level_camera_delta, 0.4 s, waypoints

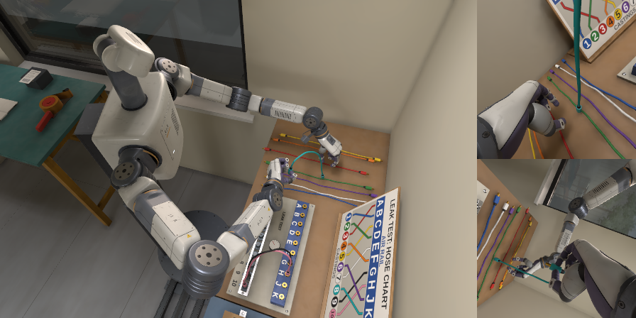R 116 943 626, 80 39 46, -51 2 86, 1, tips 18 35 106, 18 57 108, 6 45 63, -10 42 56, -22 42 51. L 293 1137 780, -4 99 -9, -82 2 57, 16, tips 15 -25 124, 15 -68 125, 6 -44 74, -10 -40 66, -21 -39 59. Base. Camera 1203, -7 81 58, 100 8 0

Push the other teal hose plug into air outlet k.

R500500501500500500499t503525481i506475480m500499500r500500500l501500500 L479541466500500500499t500500500i500500500m500500500r500500500l501499500 B500500500
